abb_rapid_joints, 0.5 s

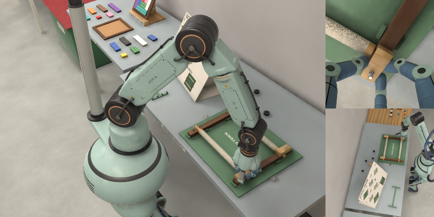R joints 49 34 119 14 27 27, 271 -311 47, 1 7 -100, 1 -100 -7, 21, tips 0 -25 147, 12 9 144, -12 9 144. Torso joints 314. Base. Camera -274 -829 1047, 33 67 -66, 86 -51 -10
MoveAbsJ [49.5,34.0,119.0,14.1,27.3,27.3], vmax, fine, tool0;
g_MoveTo 20.7;
Set_thumb [0.0,-25.4,146.8];
Set_index [11.5,9.2,143.5];
Set_middle [-11.8,9.0,143.6];
Set_torso [314.2];
Set_base [0.0,0.0,0.0];

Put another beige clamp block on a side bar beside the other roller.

g_MoveTo 28.9;
Set_thumb [0.0,-29.0,146.9];
Set_index [15.4,11.8,143.6];
Set_middle [-15.7,11.5,143.6];
Set_base [0.1,0.2,0.0];
